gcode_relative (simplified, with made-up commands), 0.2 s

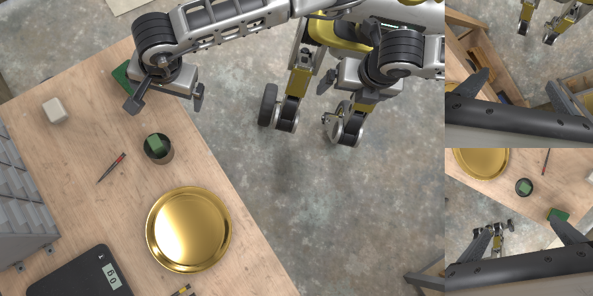R 386 -421 283, 7 -2 -100, -5 -100 2, 110. L 280 -69 247, -4 -8 -100, -9 99 -7, 106. Camera 622 -261 1016, -22 -4 -98, -23 97 1

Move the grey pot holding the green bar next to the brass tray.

T1 G91 G1 X4.7 Y-1.9 Z-23.8 A-1.3 B-5.6 C-3.7 S110.0
T2 G91 G1 X10.4 Y-20.3 Z-20.1 A-6.3 B4.5 C8.0 S106.0
